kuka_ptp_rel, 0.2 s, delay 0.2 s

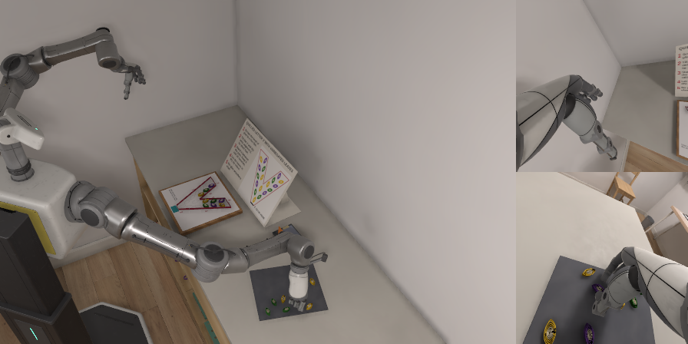R joints -9 70 0 57 61 -91 139, 214 -889 20, 20 3 -98, -97 -15 -21, 12, tips 16 30 122, 18 71 124, 7 47 80, -11 44 71. L joints 109 34 -70 72 -103 87 -119, 672 -54 492, 0 0 -100, -100 0 0, 104, tips 9 10 133, 25 -112 135, 6 -113 135, -11 -113 131. Torso joints 773. Base. Camera -747 -995 1547, 70 20 -68, 29 -96 1

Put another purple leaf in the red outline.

R: PTP_REL {A1 0.15, A2 -0.05, A3 -0.12, A4 -0.18, A5 -0.05, A6 0.06, A7 -0.06}
R: GRIP(1.6)
R: SET_thumb({thumb_x 0.5, thumb_y 2.9, thumb_z 0.0})
R: SET_index({index_x 0.0, index_y -2.9, index_z 0.0})
L: PTP_REL {A1 0.00, A2 -0.03, A3 -0.01, A4 -0.06, A5 0.00, A6 -0.01, A7 -0.03}
